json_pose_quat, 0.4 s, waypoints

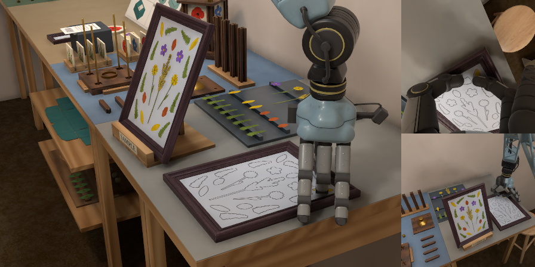R 761 -233 12, 2 4 -100, -51 -86 -5, 16, tips 0 -21 158, 30 121 161, 0 18 160, -30 123 159. Camera 252 -1013 560, 30 85 -44, 93 -36 -4
{"arm": {"position": [0.761, -0.233, 0.012], "rotation": [0.023, -0.964, 0.265, -0.002], "gripper": 0.016, "thumb": [0.000, -0.021, 0.158], "index": [0.030, 0.121, 0.161], "middle": [0.000, 0.018, 0.160], "ring": [-0.030, 0.123, 0.159]}}

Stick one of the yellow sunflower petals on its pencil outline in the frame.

{"arm": {"position": [0.761, -0.235, 0.008], "rotation": [0.024, -0.964, 0.266, -0.002], "index": [0.030, 0.125, 0.158], "middle": [0.000, 0.019, 0.160], "ring": [-0.030, 0.125, 0.158]}}
